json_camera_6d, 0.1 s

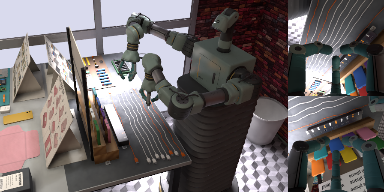R -86 -99 1569, -17 94 30, -39 22 -89, 29, tips 0 -23 146, 19 11 146, -19 11 146. L 29 32 1517, -3 81 59, -17 57 -80, 18, tips 0 17 133, 14 -8 132, -14 -8 132. Base. Camera 1116, 3 -81 -59
{"right": {"position": [-0.086, -0.099, 1.569], "rotation": [0.905, 0.268, -0.330, -0.391, 0.219, -0.894], "gripper": 0.029, "thumb": [0.000, -0.023, 0.146], "index": [0.019, 0.011, 0.146], "middle": [-0.019, 0.011, 0.146]}, "left": {"position": [0.029, 0.032, 1.517], "rotation": [0.985, 0.123, -0.121, -0.170, 0.573, -0.802], "gripper": 0.018, "thumb": [0.000, 0.017, 0.133], "index": [0.014, -0.008, 0.132], "middle": [-0.014, -0.008, 0.132]}, "base": [0.000, 0.000, 0.000]}

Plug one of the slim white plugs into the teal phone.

{"right": {"position": [-0.086, -0.099, 1.569], "rotation": [0.905, 0.268, -0.330, -0.391, 0.218, -0.894], "gripper": 0.030, "thumb": [0.000, -0.023, 0.146], "index": [0.020, 0.011, 0.146], "middle": [-0.020, 0.011, 0.146]}, "left": {"position": [0.010, 0.051, 1.531], "rotation": [0.985, 0.123, -0.121, -0.170, 0.573, -0.802], "gripper": 0.018, "thumb": [0.000, 0.017, 0.132], "index": [0.015, -0.008, 0.132], "middle": [-0.015, -0.008, 0.132]}, "base": [0.000, 0.000, 0.000]}
